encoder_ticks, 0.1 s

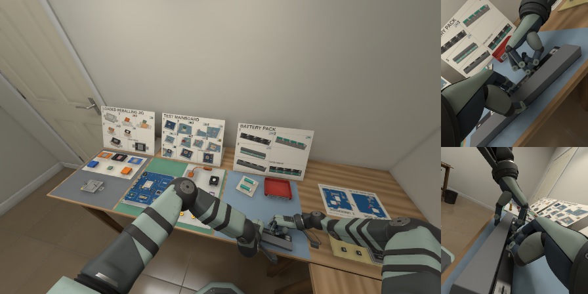R joints 77 51 32 79 -32 -49 -90, 374 -214 19, -27 51 -82, 39 83 39, 0, tips 18 37 68, 14 40 105, 5 37 62, -8 34 55. L joints 80 -13 56 93 42 50 -10, 364 -160 24, 0 -19 -98, -93 35 -6, 24, tips 12 -18 104, 14 -55 105, 3 -54 105, -10 -53 103. Torso joints 804. Base. Camera 133 1 745, 74 3 -67, 4 -100 0
2926,2628,2411,2948,1689,1494,1021,0,18,37,68,14,40,105,5,37,62,-8,34,55,2961,1896,2690,3109,2526,2622,1929,24,12,-18,104,14,-55,105,3,-54,105,-10,-53,103,804,0,0,2048

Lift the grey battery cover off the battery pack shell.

2905,2617,2418,2930,1691,1503,1022,0,18,37,68,12,45,106,5,36,62,-8,34,55,2971,1902,2709,3120,2550,2619,1941,9,16,-52,91,16,-34,97,3,-44,101,-10,-48,101,803,0,0,2048
